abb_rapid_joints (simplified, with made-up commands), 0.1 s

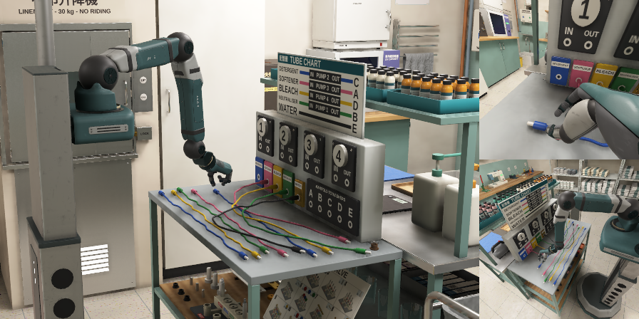R joints -26 73 102 -43 48, 554 284 51, 9 54 -83, 98 -17 0, 11, tips 15 28 124, 15 65 126, 6 44 74. Torso joints 880. Camera -388 -2023 707, 40 89 -22, 91 -41 0
MoveAbsJ [-26.3,73.0,102.3,-43.4,47.9], v10, fine, tool0;
g_MoveTo 10.9;
Set_thumb [15.3,28.3,124.3];
Set_index [15.4,64.8,125.6];
Set_middle [6.2,43.6,74.1];
Set_torso [879.5];

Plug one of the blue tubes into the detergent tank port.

MoveAbsJ [-26.9,74.7,100.0,-42.9,47.9], v100, fine, tool0;
g_MoveTo 11.1;
Set_thumb [15.3,28.5,124.3];
Set_index [15.4,65.0,125.4];
Set_middle [6.3,43.5,74.5];
